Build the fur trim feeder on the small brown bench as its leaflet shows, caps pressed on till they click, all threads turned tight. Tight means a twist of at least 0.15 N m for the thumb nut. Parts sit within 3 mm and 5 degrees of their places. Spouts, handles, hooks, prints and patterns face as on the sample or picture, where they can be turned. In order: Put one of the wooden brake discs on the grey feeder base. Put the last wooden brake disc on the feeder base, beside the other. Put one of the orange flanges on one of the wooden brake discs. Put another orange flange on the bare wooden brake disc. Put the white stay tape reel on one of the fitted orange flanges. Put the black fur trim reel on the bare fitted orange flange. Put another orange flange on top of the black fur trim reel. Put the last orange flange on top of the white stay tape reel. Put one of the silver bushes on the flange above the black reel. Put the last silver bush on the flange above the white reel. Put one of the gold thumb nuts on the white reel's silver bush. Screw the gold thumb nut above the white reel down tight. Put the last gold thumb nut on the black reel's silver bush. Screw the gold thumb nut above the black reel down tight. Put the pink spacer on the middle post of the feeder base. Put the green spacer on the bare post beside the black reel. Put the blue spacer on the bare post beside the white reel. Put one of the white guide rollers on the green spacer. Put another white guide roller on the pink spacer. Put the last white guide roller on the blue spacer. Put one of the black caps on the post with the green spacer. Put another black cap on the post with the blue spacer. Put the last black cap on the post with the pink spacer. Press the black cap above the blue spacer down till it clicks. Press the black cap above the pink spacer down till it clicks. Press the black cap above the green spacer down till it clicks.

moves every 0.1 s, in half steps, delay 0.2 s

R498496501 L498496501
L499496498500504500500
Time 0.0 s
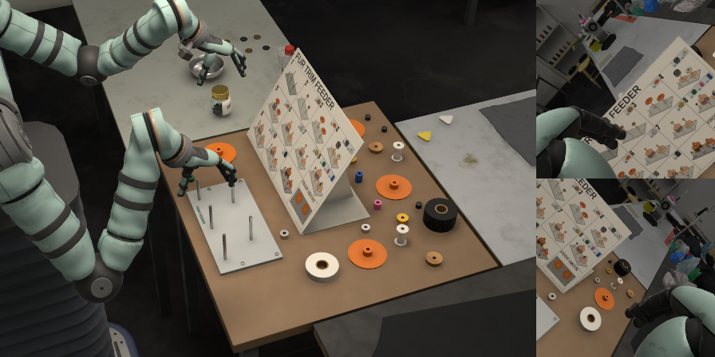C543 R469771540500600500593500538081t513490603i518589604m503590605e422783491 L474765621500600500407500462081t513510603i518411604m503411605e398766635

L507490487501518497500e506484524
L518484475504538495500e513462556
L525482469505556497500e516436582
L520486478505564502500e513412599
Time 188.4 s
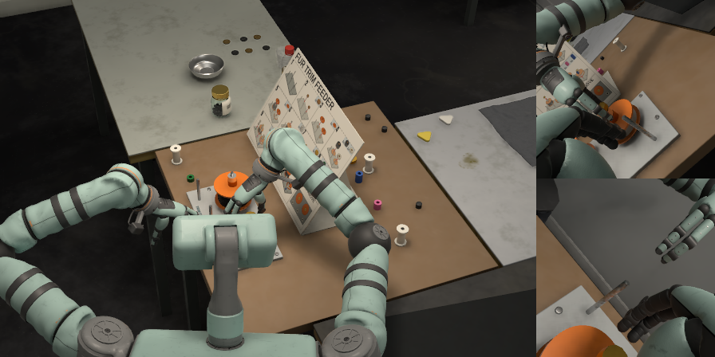C543 R488834578500600500410500457048t512509605i518569606m503569605e554815541 L450823554500600500409500459081t513511603i518411604m504411606e364797516

R487498475t501504500
R478496480t500505500
R470496486t500505500
R469498501t499504500
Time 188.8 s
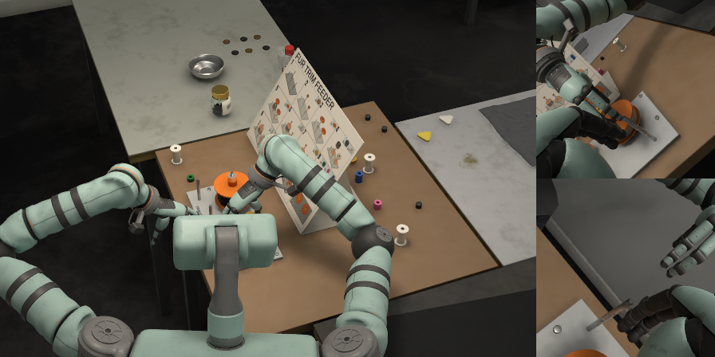C543 R485834573500600500409500457050t514507605i518569606m503569605e556817541 L450823554500600500409500459081t513511603i518411604m504411606e364797516

R473498517
R484498531t499499500
R496498536
R512498532
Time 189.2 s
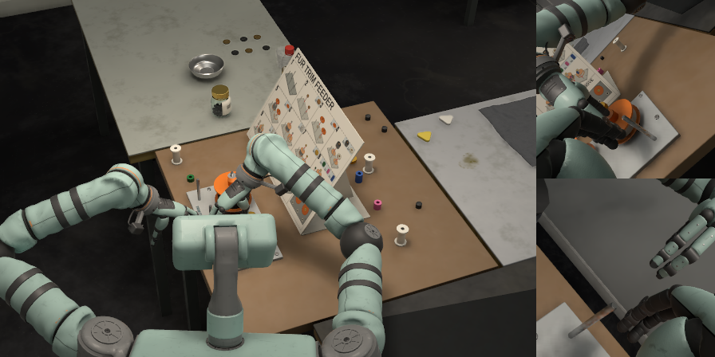C543 R478833576500600500410500457044t514512605i518569606m503569605e548815542 L450823554500600500409500459081t513511603i518411604m504411606e364797516

R526496527t498496500
R535496515t499496500
R539496502t500498500
R538498487t501500500
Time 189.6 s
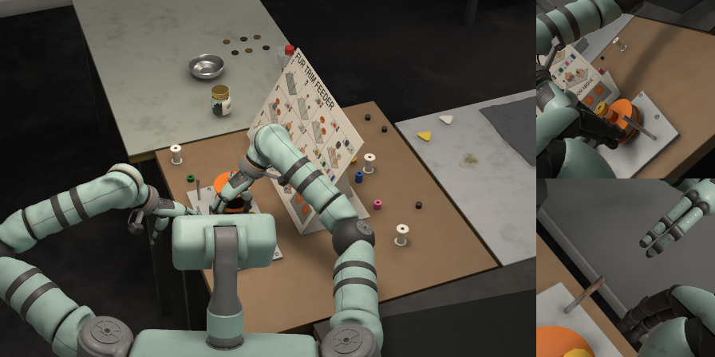C543 R482834582500600500410500457047t512510605i518569606m503569605e546814543 L450823554500600500409500459081t513511603i518411604m504411606e364797516

R531496477
R518496482
hold
hold
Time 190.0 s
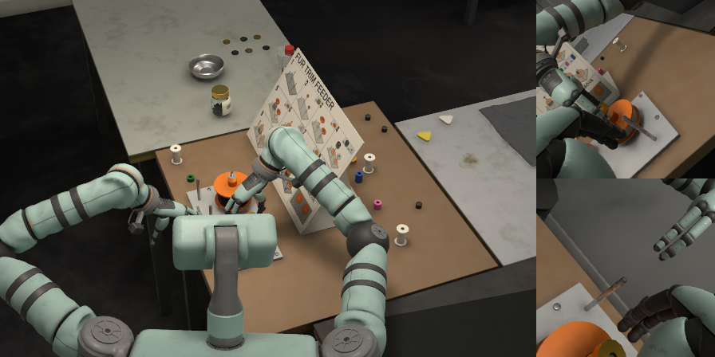C543 R489834579500600501410500457048t513509605i518569606m503569605e553815542 L450823554500600500409500459081t513511603i518411604m504411606e364797516

R501498497
R504498498t500503500i500498500m500497500
R509496500t500508500i500492500m500492500
R512494501t500512500i500488500m500488500
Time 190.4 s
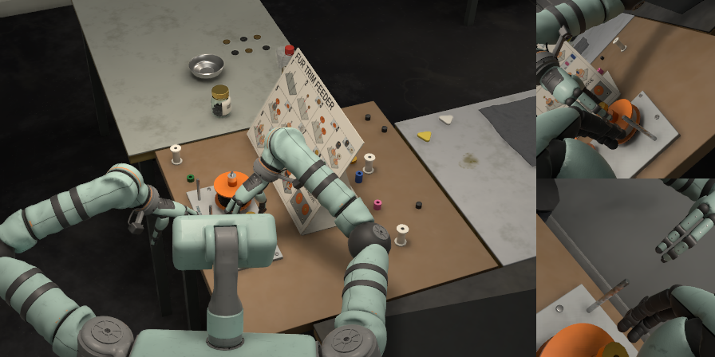C543 R489834579500600500410500457048t513509605i518569606m503569605e554815541 L450823554500600500409500459081t513511603i518411604m504411606e364797516

R509496500t500511500i500488500m500488500
Rt500511500i500491500m500489500
Rt500504500i500498500m500495500
Rt500503499i500495499m500499499
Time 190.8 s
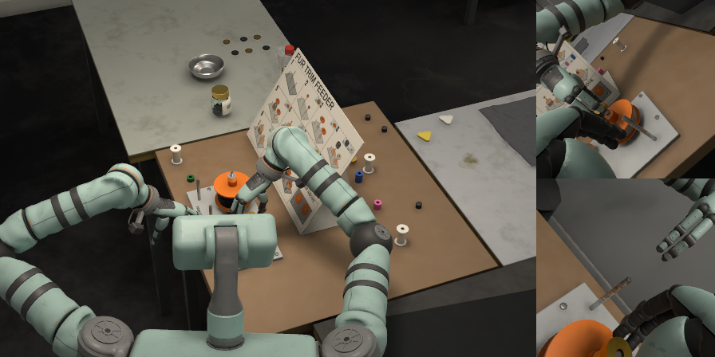C543 R490833580500600500410500457025t513520605i518558606m503557605e555815541 L450823554500600500409500459081t513511603i518411604m504411606e364797516

Rt501512496i499489497m501497498
Rt502521493i499484495m501493497
Rt502522492i499483494m501492497
Rt502523492i499482494m500491497
Rt502519494i499485495m500492497
hold
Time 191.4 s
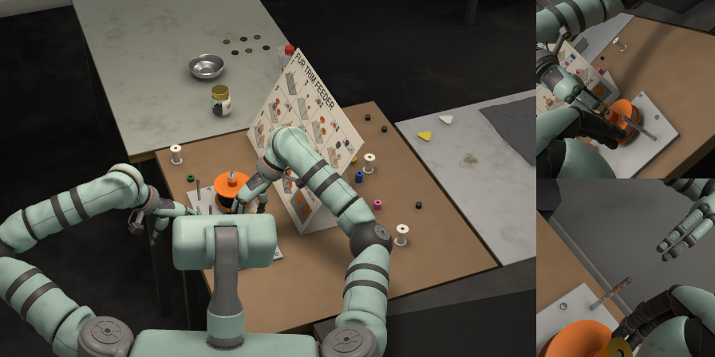C543 R490834580500600500410500457021t513522604i518556606m503556605e555815541 L450823554500600500409500459081t513511603i518411604m504411606e364797516

hold
hold
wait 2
R502494499
R502492499500502500500
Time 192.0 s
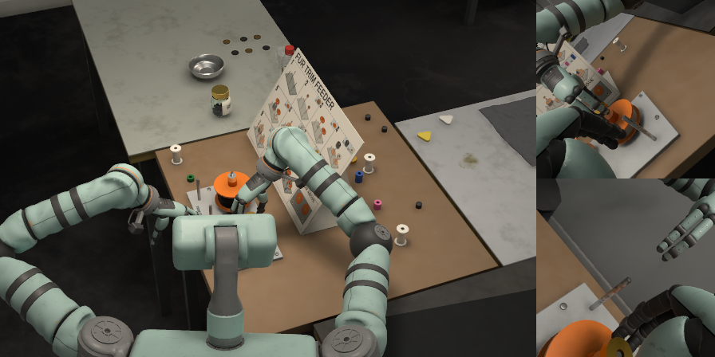C543 R490834580500600500410500457021t513522604i518556606m503556605e555815541 L450823554500600500409500459081t513511603i518411604m504411606e364797516

R501494497501516502500t501521493i499483494m501492497
R503496496501530502500t501522492
R503496496500536500500
R502496499500536500500
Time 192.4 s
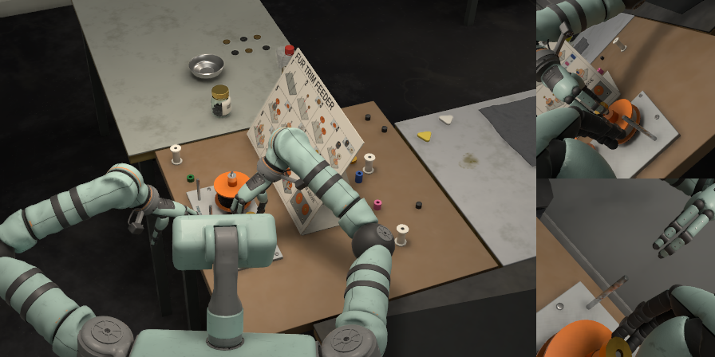C543 R490833580500600500406500465021t513522604i518556606m503556605e556816541 L450823554500600500409500459081t513511603i518411604m504411606e364797516

R502496499500536500500
R502496499500536500500
R502496499500536500500
R502496499501536502500
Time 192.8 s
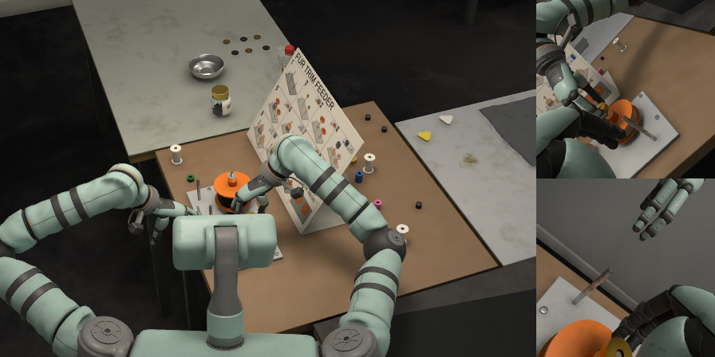C543 R490833579500600500400500491021t513522604i518556606m503556605e562817539 L450823554500600500409500459081t513511603i518411604m504411606e364797516

R502496499501536502500
R502496499500536500500
R502496499500536500500
R502496499500536500500
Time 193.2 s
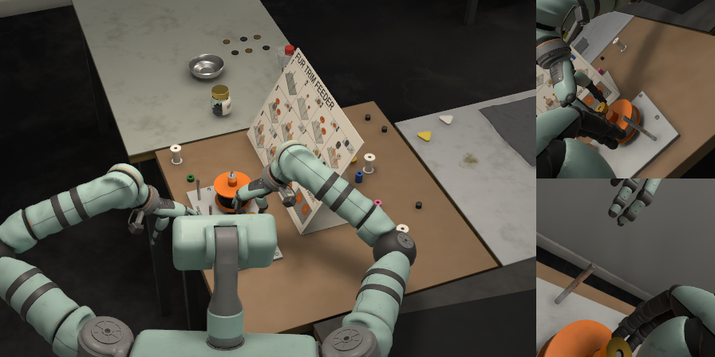C543 R490834579500600500402499518021t513522604i518556606m503556605e567817537 L450823554500600500409500459081t513511603i518411604m504411606e364797516

R502496499500536500500
R502496499500536500500
R502496499500536500500
R502496499500536500500
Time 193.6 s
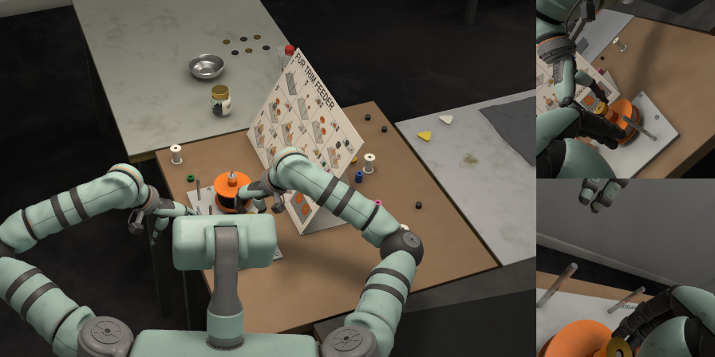C543 R490834579500600500410500544021t513522604i518556606m503556605e570815536 L450823554500600500409500459081t513511603i518411604m504411606e364797516

R502496499502538499500
R502496499502538499500
R504496498500536500500
R504496498500536500500
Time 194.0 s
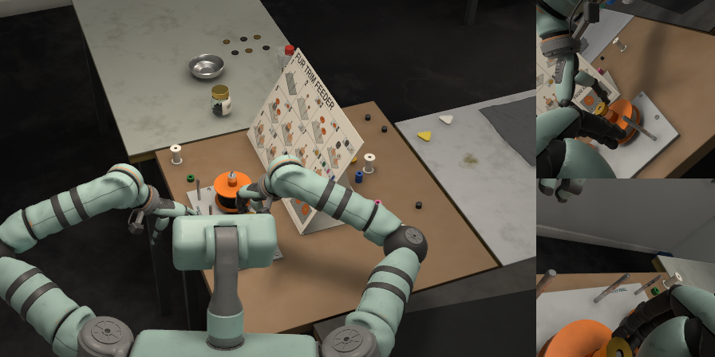C543 R490834580500600500426500567021t513522604i518556606m503556605e572812535 L450823554500600500409500459081t513511603i518411604m504411606e364797516

R502496499500536500500
R502496499500536500500
R504496498500536500500
R504496498500536500500
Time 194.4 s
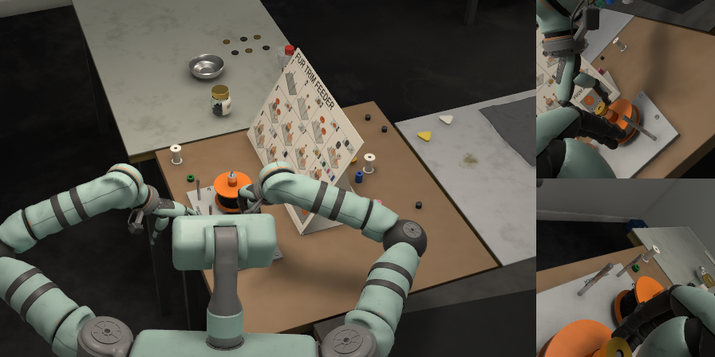C543 R490834580500600500447500585021t513522604i518556606m503556605e571807536 L450823554500600500409500459081t513511603i518411604m504411606e364797516

R504496498500536500500
R504496498500536500500
R504496498500536500500t505523492
R504496498499534498500
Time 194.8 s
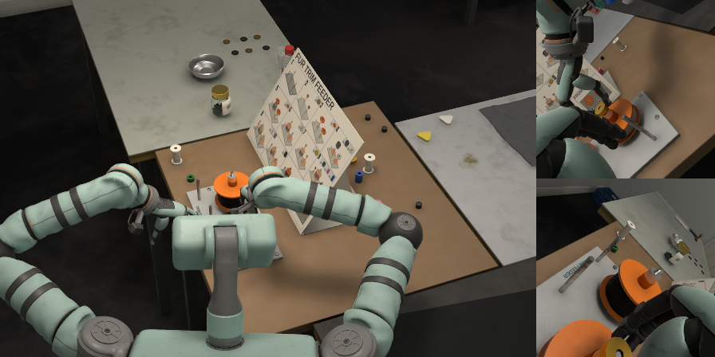C543 R490834580499600500472499596021t511522604i518556606m504556605e569802536 L450823554500600500409500459081t513511603i518411604m504411606e364797516

R504496498499522498500
hold
R504496498
hold
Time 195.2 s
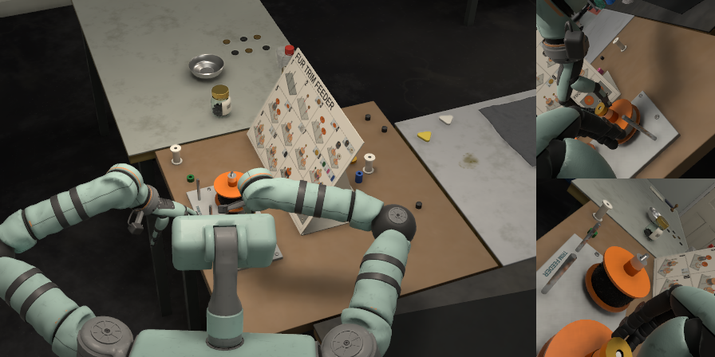C543 R490834580500600500491500600021t513522604i518555605m504556605e565798537 L449823554500600500409500459081t513511603i518411604m504411606e364797516

Rt502517495i500488496m500493498
Rt500506499i500496499m500498499
Rt500499500i500501500m500501500
Rt500499500i499501500m500501500
Rt500499500i499502500m500502500
Rt500498500i499502500m500503500
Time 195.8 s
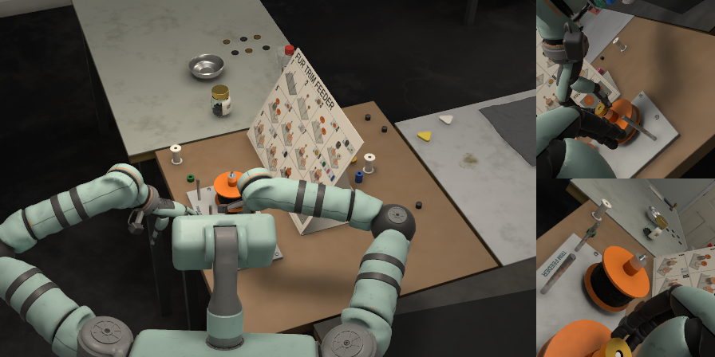C543 R490833580500600500491500600023t514521605i518556606m504557605e564797537 L450823554500600500409500459081t513511603i518411604m504411606e364797516

Rt499495500i500506500m500506500
Rt499490500i500510500m500509500
Rt499492500
Rt500496500
